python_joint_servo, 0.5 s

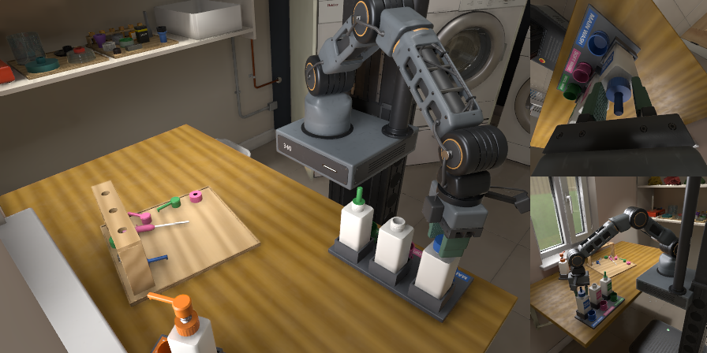R joints -65 46 75 0 59 -77, 299 503 162, 0 0 -100, 63 78 0, 40. Torso joints 535. Base. Camera 849 693 647, -51 -66 -55, -77 64 -5
arm.servo_j([-1.127, 0.798, 1.313, 0.000, 1.032, -1.336])
arm.gripper.move(0.040)
torso.move(0.535)
base.move(0.000, 0.000, 0.000)

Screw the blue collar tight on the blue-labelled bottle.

arm.servo_j([-1.128, 0.799, 1.312, -0.001, 1.033, -2.309])
arm.gripper.move(0.036)
